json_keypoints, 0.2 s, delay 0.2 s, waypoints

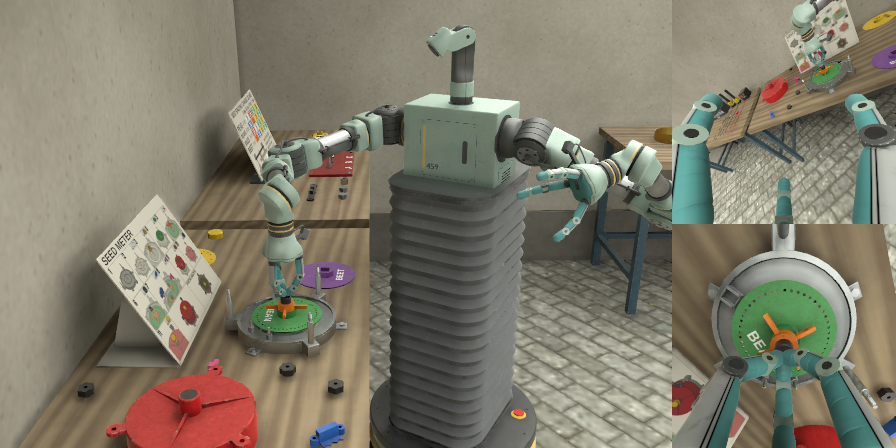R 627 -175 103, 0 0 -100, 50 87 0, 0, tips 0 -8 145, 6 2 145, -5 2 145. L 367 340 332, 71 -64 -29, -69 -72 -11, 142, tips 0 82 147, 71 -41 147, -71 -41 147. Base. Camera 1769 740 844, -77 -52 -37, -55 84 -3
{"right": {"points": [627.0, -175.1, 222.6, 621.6, -184.1, 102.6, 631.5, -166.8, 102.5], "thumb": [0.0, -7.8, 145.0], "index": [6.0, 2.0, 145.2], "middle": [-4.9, 2.3, 145.3]}, "left": {"points": [281.0, 416.8, 367.2, 311.0, 282.1, 323.4, 422.2, 398.7, 340.5], "thumb": [0.0, 82.0, 146.6], "index": [71.1, -41.0, 146.5], "middle": [-71.1, -41.0, 146.5]}, "base": [0.0, 0.0, 0.000]}

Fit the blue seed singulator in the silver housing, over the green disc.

{"right": {"points": [614.6, -186.1, 262.2, 612.0, -215.6, 142.4, 635.2, -163.0, 142.7], "thumb": [0.0, -26.8, 146.0], "index": [23.0, 14.0, 146.2], "middle": [-22.9, 13.3, 146.3]}, "left": {"points": [278.2, 417.3, 367.0, 308.2, 282.6, 323.2, 419.4, 399.3, 340.7]}}
